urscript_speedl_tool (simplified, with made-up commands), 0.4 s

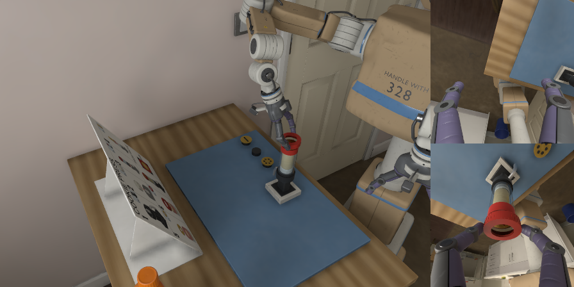R 221 721 852, 41 90 -16, 38 0 92, 57, tips 0 -37 146, 0 37 147. L 417 650 528, 0 100 0, -76 0 65, 126, tips 0 75 146, 0 -74 147. Base. Camera 978, -1 65 76, 100 2 0

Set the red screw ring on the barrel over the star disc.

right: speedl(in_tool([0.001, -0.005, 0.000, 0.00, 0.00, 0.00]), a=5)
right: rq_move(169)
right: set_thumb([0.000, 0.000, 0.000])
right: set_index([0.000, 0.000, 0.000])
left: speedl(in_tool([0.000, 0.000, 0.000, 0.00, 0.00, 0.00]), a=5)
left: rq_move(0)
left: set_thumb([0.000, 0.000, 0.000])
left: set_index([0.000, 0.000, 0.000])
set_base([0.000, 0.000, 0.000])
